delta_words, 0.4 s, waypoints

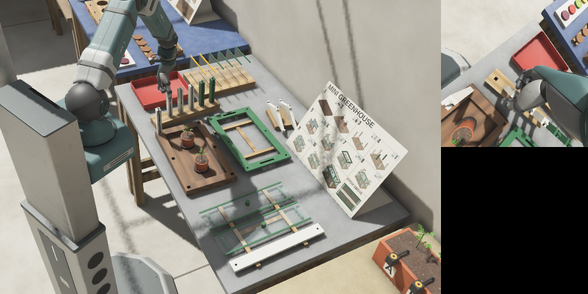R -151 1095 1470, 32 80 -51, -43 60 67, 20, tips 24 30 125, 22 64 95, 5 67 99. Base. Camera 1233, 3 68 73, 100 -5 0

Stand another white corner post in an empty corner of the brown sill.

R right 2 down 9 near 2 tipaway 0 close 1t499501499i500500500m500500500 B500500500
